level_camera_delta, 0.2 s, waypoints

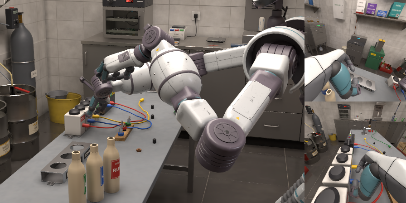R -279 710 2144, -44 88 17, 44 5 90, 14, tips 24 34 133, 26 82 135, 9 54 93. L -139 406 1641, -22 77 60, 94 -1 35, 14, tips 24 -34 133, 26 -82 135, 9 -55 92. Base. Camera 1586, 0 28 96, 100 -1 0

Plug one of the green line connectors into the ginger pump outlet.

R590470560500462502499t500499500i500500499m500500500 L500500501500500500499t500501500i500500500m500500499 B500500500
